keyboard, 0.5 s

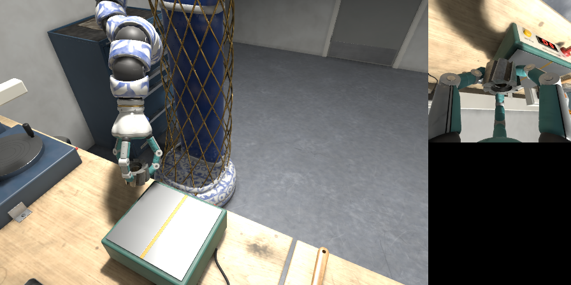R -210 478 437, -4 87 -50, 84 -24 -49, 52, tips 0 -33 146, 33 18 146, -26 16 145. Camera 1528, -2 66 75, 100 3 0

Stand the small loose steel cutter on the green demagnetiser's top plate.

> d56 f5 s72 q9 x15
